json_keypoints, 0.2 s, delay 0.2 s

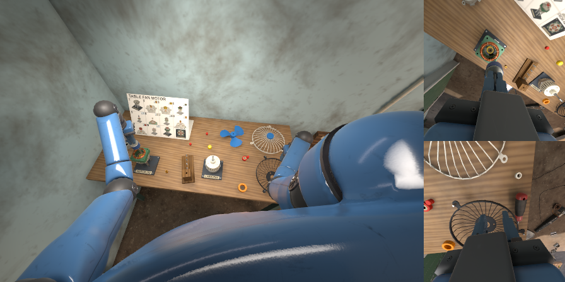R 325 -589 908, 0 0 -100, -42 -91 0, 36. L 631 210 1099, 1 -1 -100, -3 -100 1, 8. Base. Camera 97 -24 1757, 50 -19 -84, -35 -94 0
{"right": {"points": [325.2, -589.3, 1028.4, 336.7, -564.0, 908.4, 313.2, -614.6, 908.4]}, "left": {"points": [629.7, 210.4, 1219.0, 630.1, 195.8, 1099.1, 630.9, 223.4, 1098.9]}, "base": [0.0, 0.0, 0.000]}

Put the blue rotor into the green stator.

{"right": {"points": [324.7, -589.5, 1028.4, 336.2, -564.2, 908.4, 312.7, -614.8, 908.5]}, "left": {"points": [648.6, 232.2, 1181.8, 649.2, 221.4, 1061.9, 648.7, 241.7, 1061.8]}, "base": [-0.1, -0.1, 0.000]}
